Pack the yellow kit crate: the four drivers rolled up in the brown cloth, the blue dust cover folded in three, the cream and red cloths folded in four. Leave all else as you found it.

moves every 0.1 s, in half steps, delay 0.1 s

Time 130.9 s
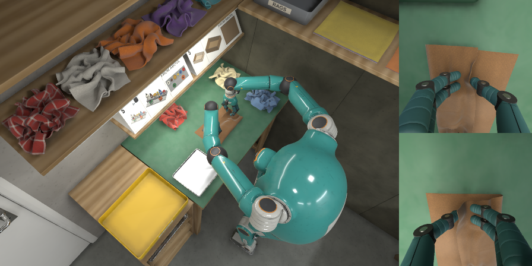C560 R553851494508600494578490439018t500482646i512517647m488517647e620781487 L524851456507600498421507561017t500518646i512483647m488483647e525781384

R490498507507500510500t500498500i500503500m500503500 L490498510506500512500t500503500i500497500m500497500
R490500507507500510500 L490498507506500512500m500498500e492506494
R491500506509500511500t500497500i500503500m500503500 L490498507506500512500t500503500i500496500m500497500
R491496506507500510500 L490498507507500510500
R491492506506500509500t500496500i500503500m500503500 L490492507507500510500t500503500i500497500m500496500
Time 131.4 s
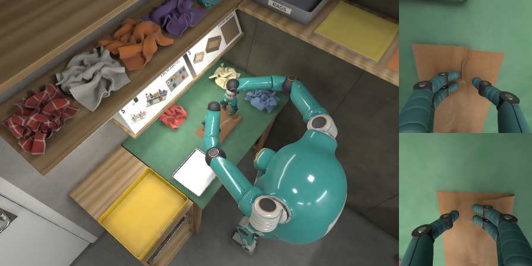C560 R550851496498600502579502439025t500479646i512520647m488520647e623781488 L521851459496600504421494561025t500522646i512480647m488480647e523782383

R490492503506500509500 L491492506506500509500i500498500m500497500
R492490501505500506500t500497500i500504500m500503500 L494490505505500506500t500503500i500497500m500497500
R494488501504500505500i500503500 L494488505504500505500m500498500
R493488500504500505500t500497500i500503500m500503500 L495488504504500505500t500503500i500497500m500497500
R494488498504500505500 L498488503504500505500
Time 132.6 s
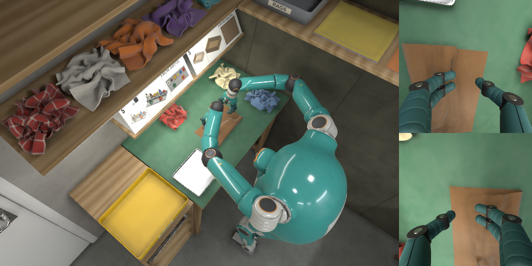C560 R546846497489599509578514439036t500473646i512526647m488526647e626779489 L518846461486598511422482560035t500527646i512474647m488474647e519780381

R488500486496500499500 L497498500501500498500
R481500479493500500500 L496498499502500497500
R475502472490500500500 L494498498502500497500
R473504469488500499500 L495498496504500498500
R474506471488498499500 L495498496504500498500
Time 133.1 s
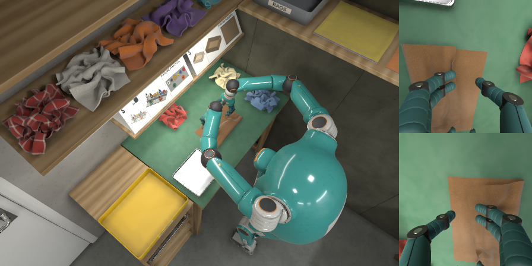C560 R542846492489599503578510439036t500473646i512526647m488526647e622780488 L517846461488599512422483560035t500527646i512474647m488474647e518780380

R475506470487498501500 L494498498502500497500
R475510470487500501500 L494498498504500495500
R477514471487500501500 L496500499505500496500
R480520473490500500500 L496500499
R486520478492500501500 L497500498504500498500
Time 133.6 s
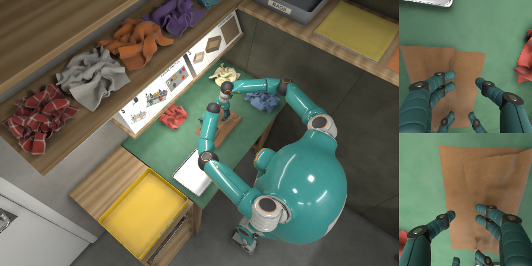C560 R535849484490599492579503438036t500473646i512526647m488526647e615783485 L516845460491598516421483560035t500527646i512474647m488474647e515781377

R493516485493500500500 L498500499
R497508493
R498504499
hold
hold
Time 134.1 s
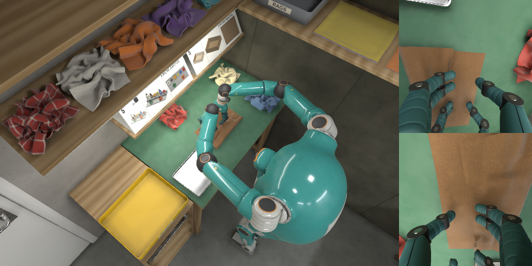C560 R533852481490599487579500438036t500473646i512526647m488526647e613786483 L516845460491598517421483559035t500527646i512474647m488474647e514781376

R505500496
R510500493
R514500491499498502500
R514498491
R513498492
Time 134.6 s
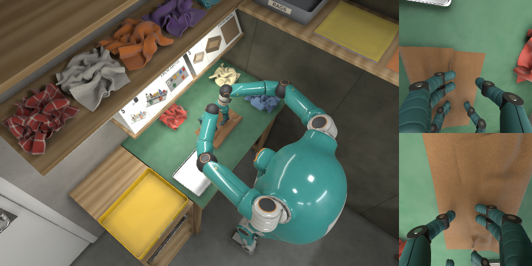C560 R535852479489598486579500439036t500473646i512526647m488526647e615786484 L516845460491598517421483559035t500527646i512474647m488474647e514781376

R511500491
R513502489
R514502491i500501500
R514502491
R514504491
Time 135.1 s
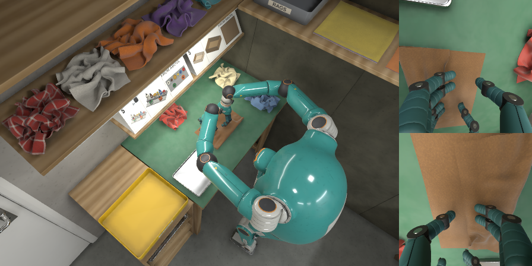C560 R538852477489598486579500439035t500473646i512524646m488525646e619786485 L516845460491598517421483559035t500527646i512474647m488474647e514781376

R514504491i500504501
R514504491m500502501
R515506489m500503501
R514506491i500506502
R510508493i500507502m500504501
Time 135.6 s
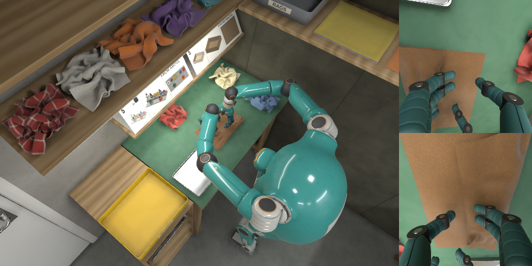C560 R542851474489598486579500439034t500473646i512523646m488524646e622785486 L516846460492598517421483559035t500527646i512474647m488474647e514781376

hold
Ri500507502
hold
hold
Ri500505501
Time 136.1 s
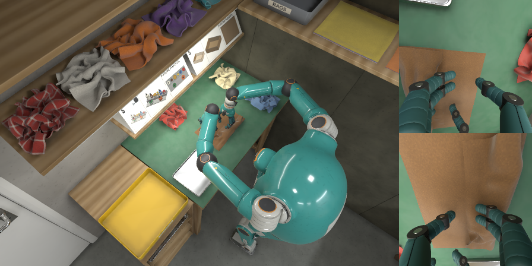C560 R543852473489598486579500439036t500473646i512526647m488526647e623786486 L516846460491598517421483559035t500527646i512474647m488474647e514781376

hold
R503502500i500506501m500503501
R502492501504500498500m500504501
R504484508506500495500t500498500i500507500m500505500
R512482518509500491500m500503500
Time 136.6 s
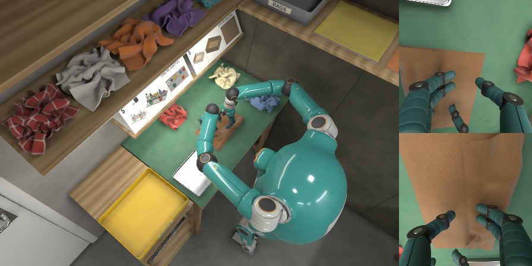C560 R543851474490599487579500439038t500473646i512528647m488528647e623785486 L516846460491598517421483559035t500527646i512474647m488474647e514781376

R520484527510500490500t500498500i500499499m500500499
R522488531510500490500i500497500
R521494530507500493500t500499500i500497500
R517496524505500496500i500498500
R511498515502500497500
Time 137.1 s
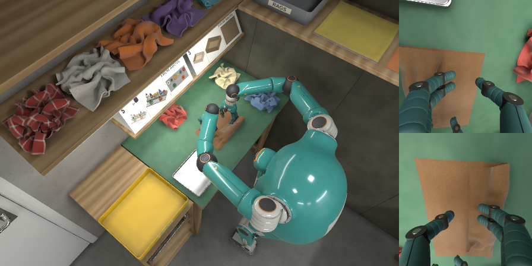C560 R548847480498600495579499439042t500471646i512530647m488529647e623781488 L516845460491598517421483559035t500527646i512474647m488474647e514781376

R505500506
hold
hold
L501500498
L504500495 B502499500
L504500491 B505498500
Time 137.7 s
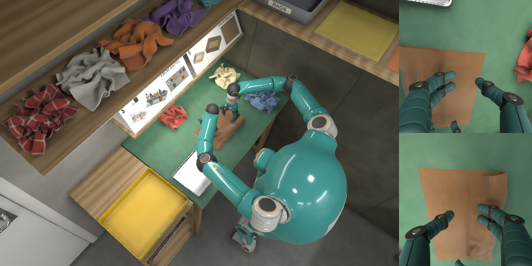C560 R550847482499600496579498439042t500470646i512530647m488529647e624780488 L516845460491598517421483559035t500527646i512474647m488474647e514781376

L505502489 B507496501
L508502486 B509495501
L511500481500502500500 B511495501
L514500478 B512494501
L511502474 B513494501
